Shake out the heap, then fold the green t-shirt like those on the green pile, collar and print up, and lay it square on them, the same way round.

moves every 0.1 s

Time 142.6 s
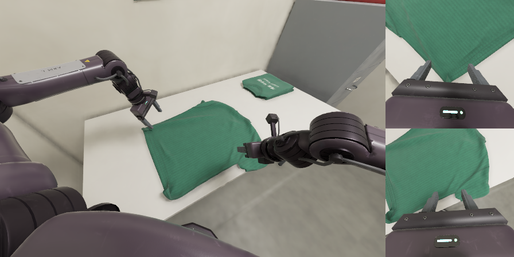C548 R557608325490583554599504512057e625542247 L457612368530595511471519406091e393536301 E518548

R546498515498509499500e505498486 L523497492498500503504
R546498515498509499500 L522498492498500503500
R546498515498509498500 L523498492498500503503
R546499515498508498500 L524498493498500503500
R546499515498508499503 L523499493498499503500
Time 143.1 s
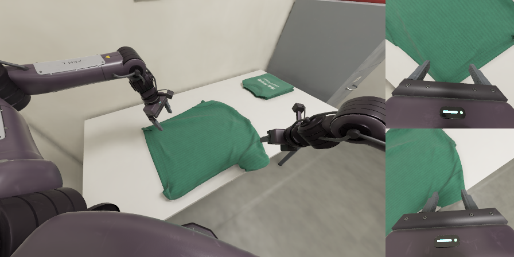C548 R582608335501586551600501495057e627541241 L470611365524597507471514405098e401532308 E518548

R538499512499507499500 L519499494498499503500
R527499508499505499500 L514499495499500502500e516491509
R515499504500503499500 L508499496e510494505
L502499498500500500505
hold
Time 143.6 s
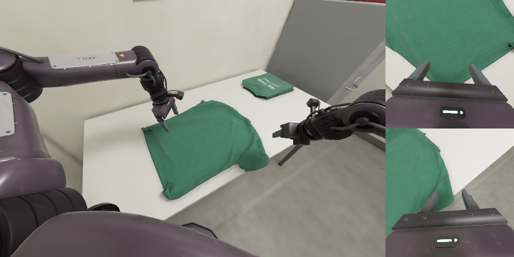C548 R595608339506587550599500487060e627542240 L476611363520598505471511405098e407529311 E518548

hold
hold
L500499499500500500497
hold
hold
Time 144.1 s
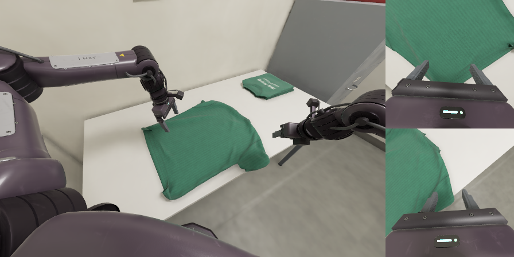C548 R595607339507586550599500487060e627542240 L476611363520598505471510405101e407529311 E518548

hold
hold
L499500499
R499499499
L499500499
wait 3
B502497504
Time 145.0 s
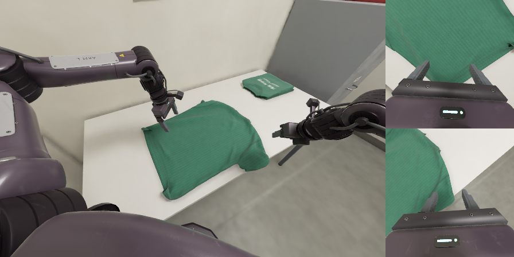C548 R595607339507586550599500487060e627542240 L476611363520598505471510405100e407529311 E518548

B506492514
B510485525
B515478536
B520472546
B525467554
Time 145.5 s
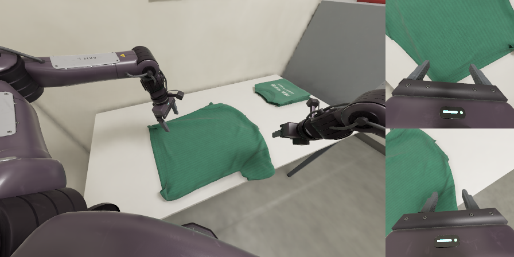C548 R595607339507586550599500487060e626542238 L476611363520598505471510405100e407529313 E518548

B528463561
B530459568
B532457573
B534456575
B535455576
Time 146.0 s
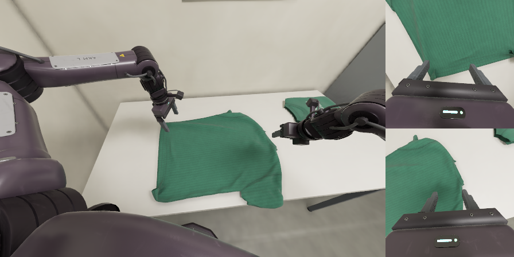C548 R595607339507586550599500487060e625542236 L476611363520598505471511405100e406529314 E518548

B534455575
B533457573
B531460569
B528463563
B525467556
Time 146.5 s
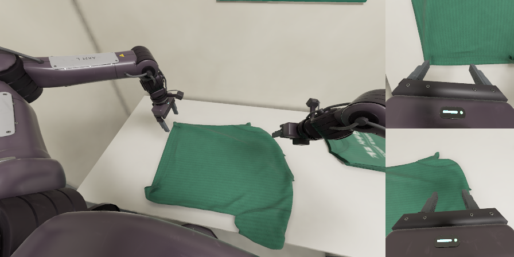C548 R595608339506586550599500487060e625542237 L476611363520598505471510405100e406529312 E518548

B521471548
B516477538
B512483528
B507490517
hold
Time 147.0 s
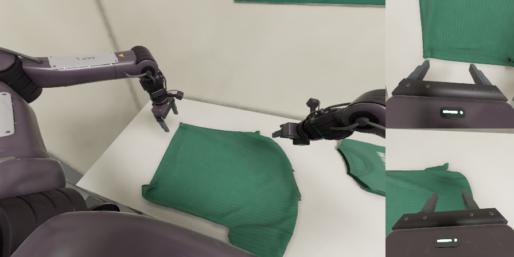C548 R594608339506586550599500487060e626542240 L476611363520598505471510405100e406529311 E518548

hold
hold
hold
hold
hold
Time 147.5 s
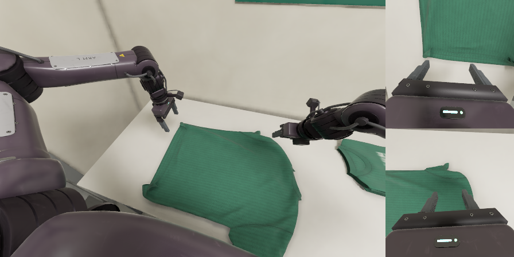C548 R595607339507586550599500487060e627542240 L476611363520598505471510405100e407529311 E518548

hold
hold
hold
E490505
E467518
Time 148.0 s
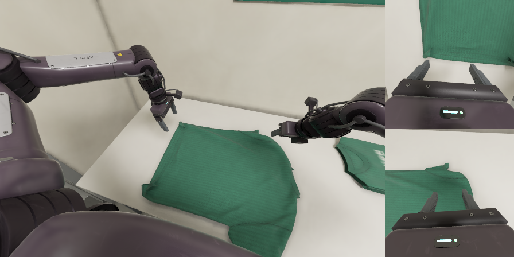C548 R592607341505586550599500489060e627542243 L473611363520598505473510404100e405529309 E517549

E442532
E431538
E443532
hold
hold
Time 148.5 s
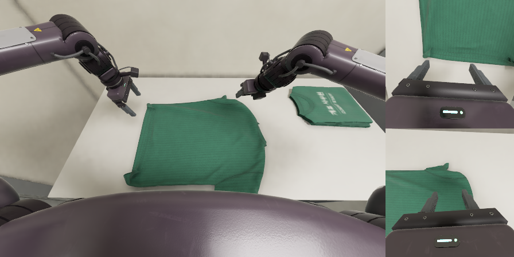C557 R558605365491586550599500517060e619539281 L438608352518598510501510401100e387526282 E501558

hold
hold
hold
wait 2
R496502508501501500500
R492505517501502500503
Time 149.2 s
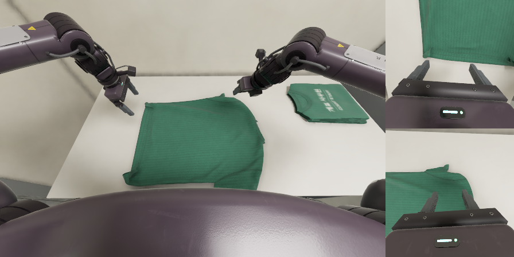C558 R556605368491586550599500517060e618539283 L437608352518598511502511401100e387526281 E500558

R487510527501503500500
R484514534502504500500
R483518536503504500500
R485521534504505500497
R487524532504505500500
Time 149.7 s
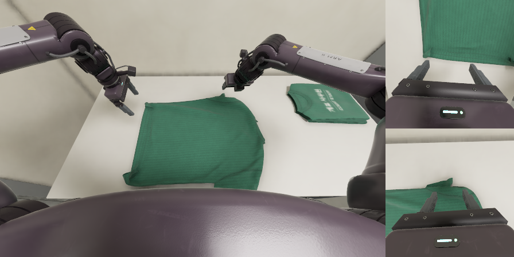C558 R548615387496584554600499509063e605542297 L437608352518598511502510401100e387526281 E500558

R489527530504505501493
R492531527504506501500
R495535524503506500500e473516517
R497538520503503500500
R499538515502501500500
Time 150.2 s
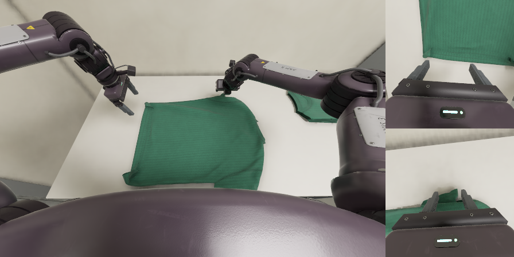C558 R544634401500581558600500500056e592551305 L437608352518598511502510401100e387526280 E500558

R501533508501501500500
R501523504
R502511501
R501502499
hold
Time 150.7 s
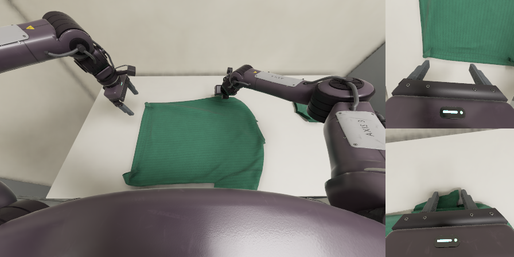C558 R544643403500581559600500500056e587557307 L437608351518598511502511401100e387526280 E500558

hold
hold
hold
R501500499
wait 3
R501501496
R501503494
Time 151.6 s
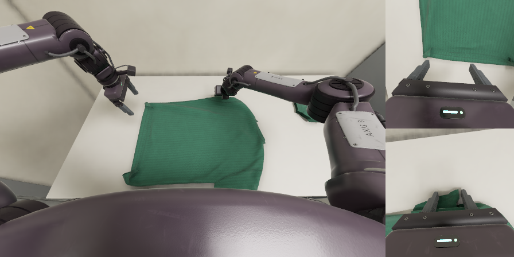C558 R544643403500581559600500500056e588557307 L437608352518598511502510401100e387526281 E500558

R501503495
hold
hold
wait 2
R501500499
R501501499
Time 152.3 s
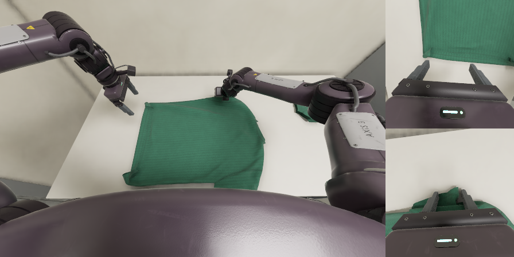C558 R545645402500581559600500500056e588557306 L437608352518598511502510401100e387526281 E500558

R500501499
R500500499
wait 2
R501500499
R501502499
hold
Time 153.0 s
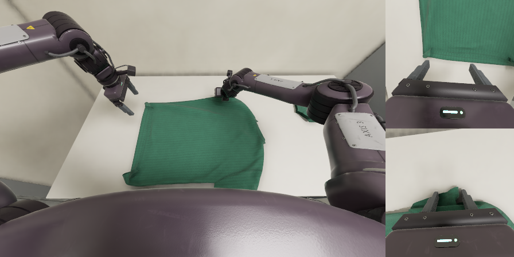C558 R545646402500581559600500500056e588558307 L437608352518598511502510401100e387526281 E500558

R500500498
hold
hold
hold
R501500499500500500490
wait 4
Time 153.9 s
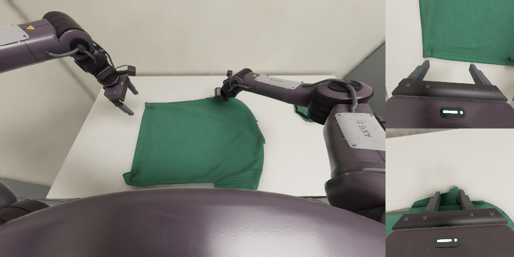C558 R544646402500581559600500500046e588558307 L437608352518598511502510401100e387526281 E500558

hold
R501500499500500500490
hold
hold
hold
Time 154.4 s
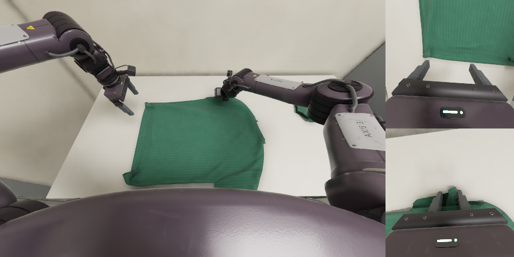C558 R544646402500581559600500500036e588558306 L437608352518598511502510401100e387526281 E500558

R501500499500500499492
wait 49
R501500499500500500490
hold
hold
hold
hold
hold
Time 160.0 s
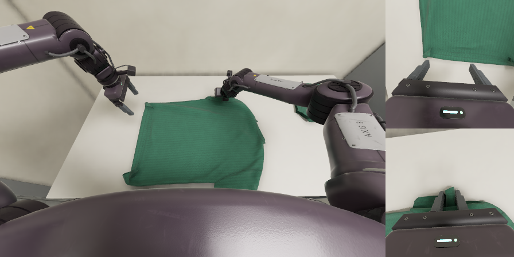C558 R545646402500581559600500500025e588558307 L437608352518598511502510401100e387526281 E500558

hold
hold
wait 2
R501500499500500500491
hold
hold
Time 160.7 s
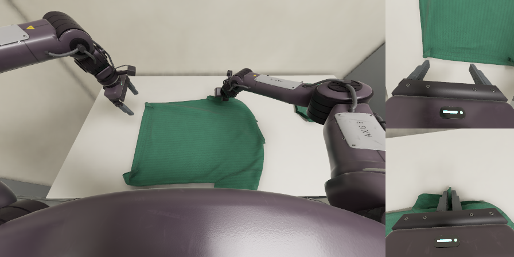C558 R545646402500581559600500500009e588558307 L437608352518598511502510401100e387526281 E500558

hold
R501500498500500500495
R501500498500500500495
R501500499
hold
hold
R500500499500500500490
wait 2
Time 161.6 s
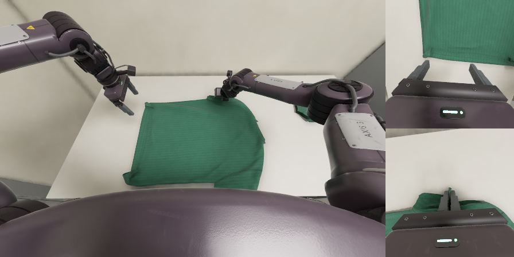C558 R544646402500581559600500500004e588558307 L437608352518598511502510401100e387526281 E500558

hold
hold
R501500499
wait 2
R500496501
R500492504
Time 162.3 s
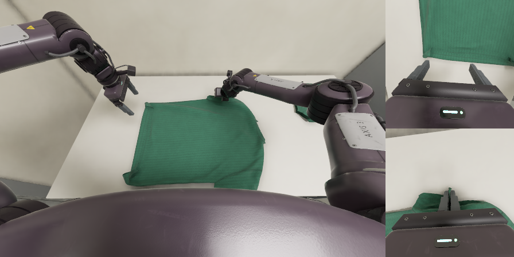C558 R545645402500581559600500500004e588558307 L437608352518598511502510401100e387526281 E500558

R500487508501500500500
R499484510502500500500
R498486513503500500500
R498491516504500500500
R498495518505500500500
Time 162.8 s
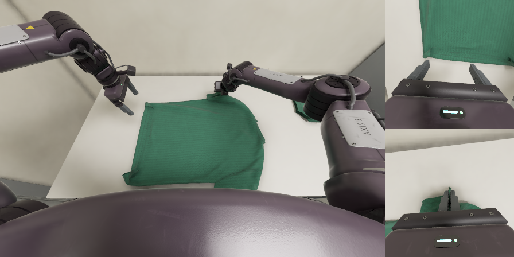C558 R544639409500578562600500500004e585556308 L437608352518598511502511401100e387526281 E500558

R497498519505500500500
R498500519505500500500
R497500518505500500500
R497501518505500500500
R497502517505500500500
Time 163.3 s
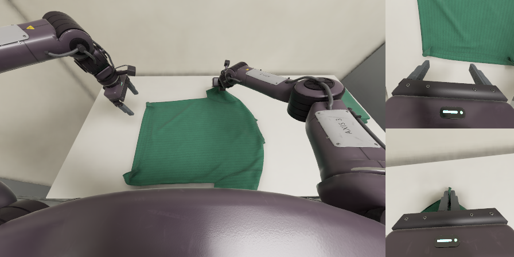C558 R542639421500573569600500500004e576560310 L437608351518598511502510401100e387526280 E500558

R498503513504500500500
R499501509503500500500
R500500504
hold
hold
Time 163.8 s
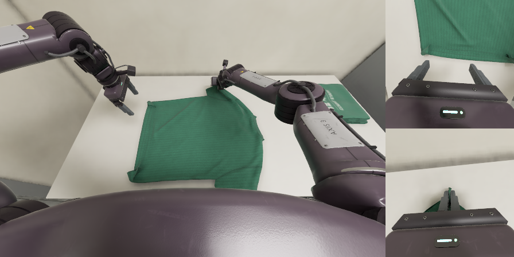C558 R541641426500570572600500500004e570563311 L437608351518598511502510401100e387526280 E500558

hold
hold
hold
hold
R501498497
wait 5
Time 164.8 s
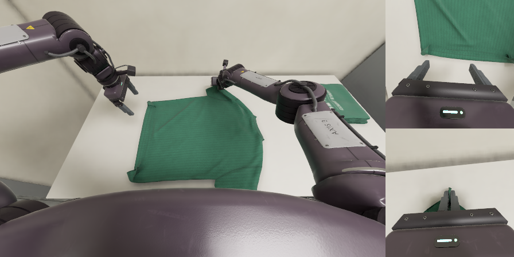C558 R541641425500570572600500500004e570563311 L437608351518598511502510401100e387526280 E500558

L505500490500500501500
L511501479
L515502469499500502500
L518505461498500503500
L520508459498500503500
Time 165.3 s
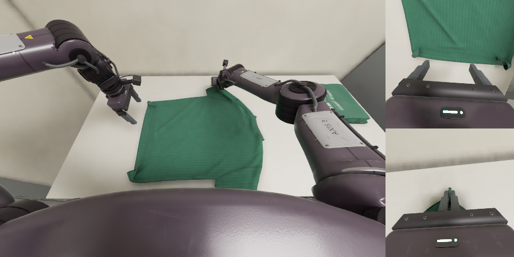C558 R541641425500570572600500500004e570563311 L443609339515598509501509400100e385527278 E500558

L519511459498500503500e500499500
L518514459498500503500
L517517460498500504500
L515522462497501504500
L513526464497501504500
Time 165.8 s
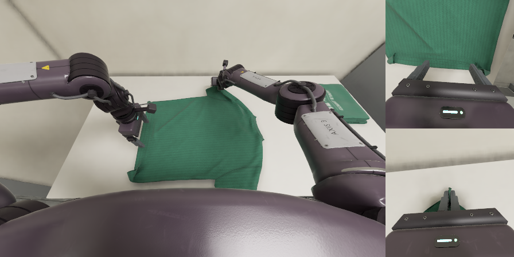C558 R541641426500570572600500500004e570563311 L452619317508600505500505400100e385528279 E500558

L510532469497500505500
L507536475497500505500e516509524
L503540484497500504500e515513522
L499542492e512518517
L496535497e504522508
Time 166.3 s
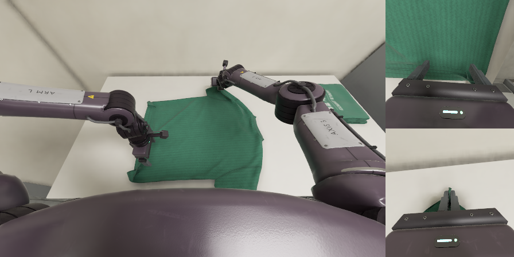C558 R541641425500570572600500500004e569563311 L455640306500600500500500400100e392535290 E500558

L495523499500500500500e499522502
L497511499e497514499
hold
L501499499
hold
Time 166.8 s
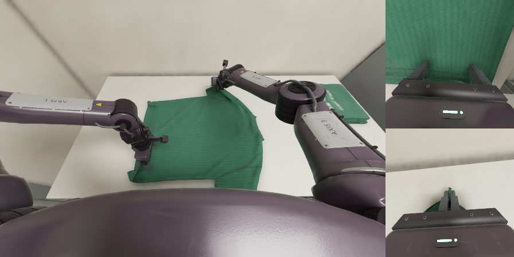C558 R541641425500570572600500500004e570563311 L454647306500600500500500400100e391541290 E500558

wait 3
L501500499
hold
hold
L501499499
hold
hold
L497499499
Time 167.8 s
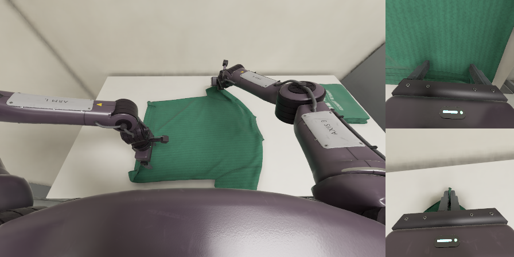C558 R541641425500570572600500500004e570563311 L454647306500600500500500400100e392541290 E500558

L493499499
L488500499
L484500500
L482499500e484508482
L481499499e486509483
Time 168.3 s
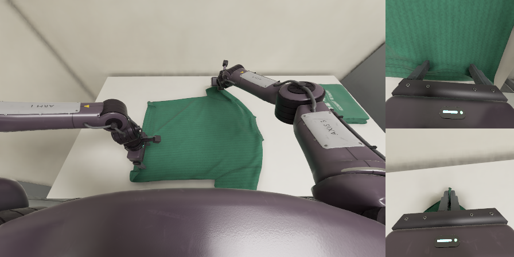C558 R541641425500570572600500500004e570563311 L446647306501600500500500400100e385543283 E500558

L481500499e489505485
L482500499e491501486
L482499499
L483499499
L485499499
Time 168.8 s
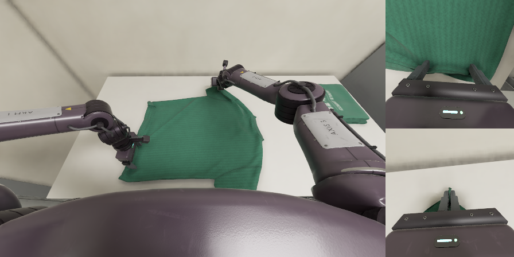C558 R541641425500570572600500500004e570563311 L436647306501600500500500400100e379544273 E500558

L489499499
L494499499
hold
hold
hold
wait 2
